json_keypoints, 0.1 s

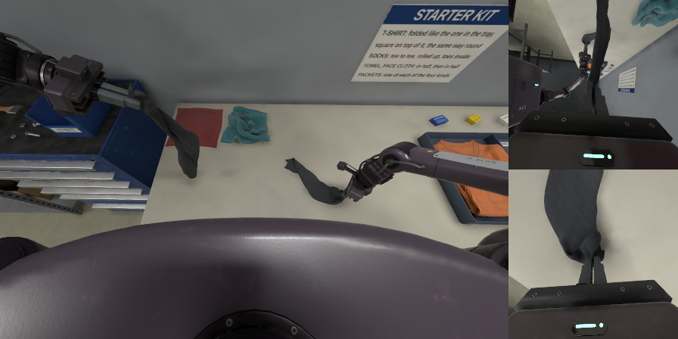R 347 -378 40, 0 0 -100, 83 -56 0, 3. L 423 263 445, 0 -90 -44, 100 1 -2, 4. Base. Head 0 63. Camera 118 0 714, 45 0 -89, 0 -100 0
{"right": {"points": [346.4, -377.7, 160.0, 337.1, -371.4, 40.0, 356.4, -384.3, 40.0]}, "left": {"points": [423.2, 370.9, 497.5, 435.7, 263.3, 444.5, 411.3, 263.1, 444.9]}, "base": [0.0, 0.0, 0.000], "head": [-0.001, 1.100]}

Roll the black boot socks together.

{"right": {"points": [342.3, -386.3, 163.2, 334.8, -373.3, 43.5, 356.3, -387.1, 43.4]}, "left": {"points": [423.2, 371.0, 497.5, 436.6, 263.4, 444.5, 410.3, 263.1, 444.9]}, "base": [0.0, -0.1, 0.000], "head": [0.001, 1.099]}
